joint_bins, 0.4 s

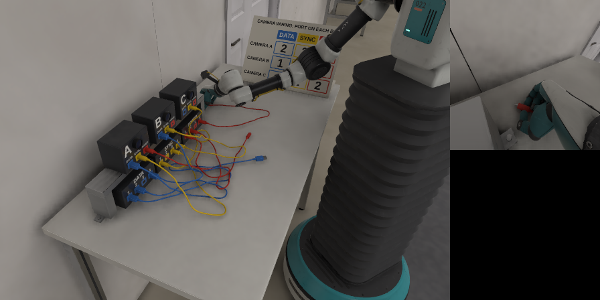R joints 15 25 56 -22 -54 121, 477 -578 -3, 50 -11 -86, -22 -97 0, 3, tips 18 34 107, 18 60 108, 6 43 74, -10 40 66, -21 39 60. Torso joints 452. Base. Camera 948 548 722, -37 -70 -62, -89 46 1

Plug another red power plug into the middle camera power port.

128 128 128 128 128 128 4 129 128 127 129 126 127 128 128 127 128 128 126 128 128 127 128 128 128 128
